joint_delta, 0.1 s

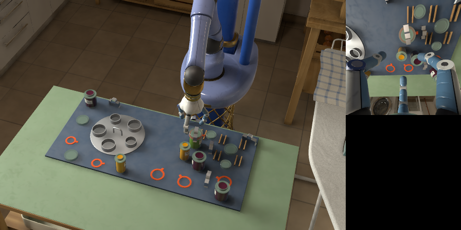R joints 8 19 16 106 -6 56 -48, 484 38 198, -1 0 -100, 52 85 -1, 76, tips 0 -50 147, 38 22 147, -38 22 147. Torso joints 536. Base. Camera 1719 328 1537, -67 -20 -72, -31 95 3

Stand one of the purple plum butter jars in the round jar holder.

R440573492417482508604494t500506500i499499500m501499500 B500500500
